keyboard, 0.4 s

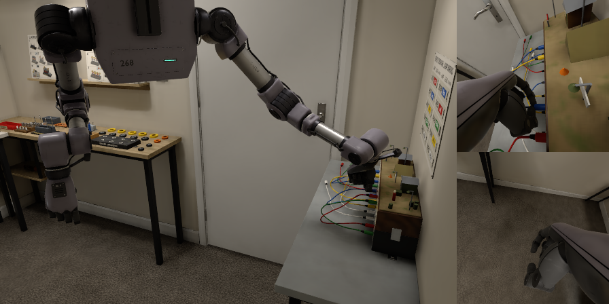R -478 509 842, -23 87 43, 36 49 -80, 10, tips 15 29 108, 22 64 110, 5 43 74, -11 40 66, -27 38 59. L 475 552 1027, 12 98 -18, 4 -19 -98, 0, tips 13 -39 107, 21 -53 111, 5 -44 63, -12 -43 56, -28 -40 51. Base. Camera 646, -1 35 94, 100 3 0

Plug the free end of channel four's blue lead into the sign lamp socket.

L> d6 r1 s4
